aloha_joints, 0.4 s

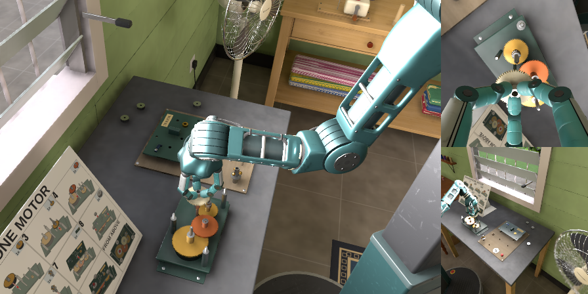R joints -77 11 96 -41 -100 -104, 231 354 136, 0 -2 -100, -99 16 0, 9, tips 0 -12 151, 11 6 151, -11 6 151. Torso joints 811. Base. Camera -334 617 892, 63 -34 -70, -40 -91 9
[-1.343, 0.187, 1.676, -0.712, -1.748, -1.812, 0.06, 0.000, -0.012, 0.151, 0.011, 0.006, 0.151, -0.011, 0.006, 0.151, 0.811, 0.000, 0.000, 0.000]

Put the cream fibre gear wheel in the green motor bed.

[-1.344, 0.182, 1.642, -0.707, -1.719, -1.786, 0.00, 0.000, -0.002, 0.145, -0.005, -0.003, 0.141, 0.004, -0.002, 0.141, 0.811, 0.000, 0.000, 0.000]
